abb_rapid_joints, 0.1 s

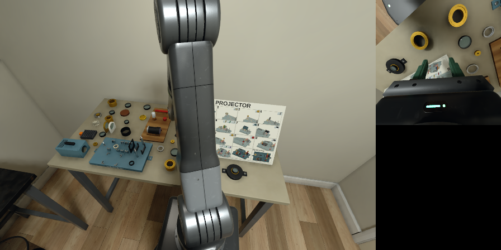R joints -23 33 114 -1 33 50, 406 75 121, 0 0 -100, 45 89 0, 53. Torso joints 526. Base. Camera -89 15 751, 70 12 -70, 17 -99 0
MoveAbsJ [-22.9,33.2,114.1,-0.5,32.7,50.4], vmax, fine, tool0;
g_MoveTo 53.0;
Set_torso [526.3];
Set_base [0.0,0.0,0.0];

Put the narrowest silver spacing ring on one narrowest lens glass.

MoveAbsJ [-29.2,33.9,109.6,0.3,36.4,60.3], vmax, fine, tool0;
Set_base [-0.2,-0.1,0.0];
